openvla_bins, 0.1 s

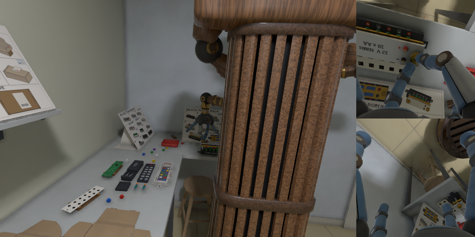R 740 11 1259, -4 97 22, -100 -6 8, 195, tips 0 -110 179, 109 0 179, 0 109 179, -109 0 179. L 184 136 1382, -3 97 22, -62 16 -77, 8, tips 0 13 179, 146 0 157, 0 -14 180, -146 0 157. Base. Camera 553, 4 -97 -23

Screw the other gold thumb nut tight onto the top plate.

128 128 128 128 128 128 255 128 128 128 128 128 128 128 128 128 128 128 128 128 128 128 130 88 118 8 128 128 128 128 128 128 128 128 128 128 128 128 128 128 128
